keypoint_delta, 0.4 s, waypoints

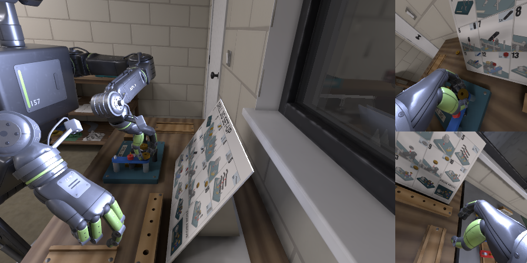R -169 355 286, -1 100 0, 98 1 -22, 50, tips 15 14 124, 24 79 125, 6 79 125, -10 41 66, -21 39 59. L -154 389 622, 0 100 0, -56 0 -83, 22, tips 16 -29 124, 24 -66 125, 6 -66 125, -10 -41 62, -21 -39 55. Base. Camera 478, 2 43 90, 100 -6 0

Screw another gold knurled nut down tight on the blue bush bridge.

R500501500501499500501499500t500500500i500500500m500500500r500500499l501500499 L501499500497501530502501471t501484495i499510497m500509497r500499495l500499497 B500500500
